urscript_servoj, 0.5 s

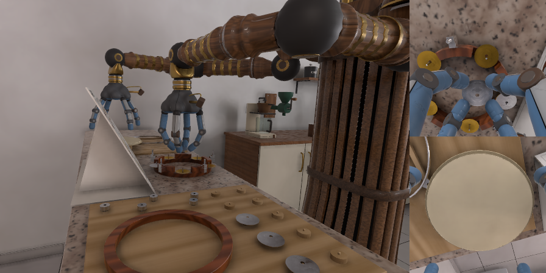R joints 52 91 -90 70 90 -90 -9, 800 -486 993, 0 0 -100, 89 45 0, 195, tips 0 -110 179, 109 0 179, 0 109 179, -109 0 179. L joints 15 87 -90 97 88 -90 -41, 623 -86 964, -1 1 -100, 55 83 0, 39, tips 0 29 179, 30 0 178, 1 -30 179, -29 0 178. Torso joints 297. Base. Camera 864 655 1121, -39 -91 -16, -92 39 3
servoj([0.9108, 1.5834, -1.5746, 1.2187, 1.5786, -1.5675, -0.1558]) # right
rq_move(0) # right
set_thumb([0.000, -0.110, 0.179]) # right
set_index([0.109, 0.000, 0.179]) # right
set_middle([0.000, 0.109, 0.179]) # right
set_ring([-0.109, 0.000, 0.179]) # right
servoj([0.2641, 1.5230, -1.5791, 1.6975, 1.5287, -1.5757, -0.7239]) # left
rq_move(204) # left
set_thumb([0.000, 0.029, 0.179]) # left
set_index([0.030, 0.000, 0.178]) # left
set_middle([0.001, -0.030, 0.179]) # left
set_ring([-0.029, 0.000, 0.178]) # left
set_torso([0.297])
set_base([0.000, 0.000, 0.0000])

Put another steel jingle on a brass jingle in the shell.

servoj([0.9106, 1.5879, -1.5717, 1.2204, 1.5821, -1.5722, -0.1542]) # right
servoj([0.0267, 1.5310, -1.5740, 1.4628, 1.5328, -1.5594, -0.6448]) # left
rq_move(224) # left
set_thumb([0.000, 0.019, 0.175]) # left
set_index([0.018, 0.001, 0.174]) # left
set_middle([0.000, -0.016, 0.173]) # left
set_ring([-0.018, 0.000, 0.173]) # left
set_torso([0.292])
set_base([0.000, 0.000, -0.0005])
